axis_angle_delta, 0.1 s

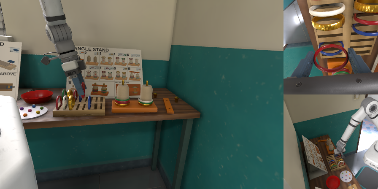R 388 321 105, 27 -15 -95, 48 88 0, 67. Base. Camera 164 -290 302, 64 70 -32, 75 -66 7

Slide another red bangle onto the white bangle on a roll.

position: 1.1 -0.8 4.0; rotation: 0.70 0.60 -0.38 6.3; gripper: 6.3
base: 0.0 0.0 0.0
